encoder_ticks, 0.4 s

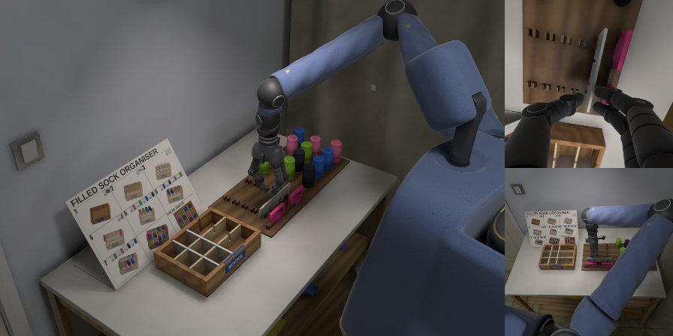R joints 114 28 -124 109 -63 13 -33, 727 -131 897, -1 -1 -100, -94 -35 1, 15, tips 0 -20 176, 15 18 178, -15 18 178. Torso joints 647. Base. Camera -331 873 1960, 62 -55 -56, -66 -75 0
3344,2367,636,3287,1331,2199,1672,15,0,-20,176,15,18,178,-15,18,178,647,0,0,2048

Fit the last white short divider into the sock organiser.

3334,2400,616,3283,1340,2182,1716,15,0,-20,176,15,18,178,-15,18,178,646,0,0,2048
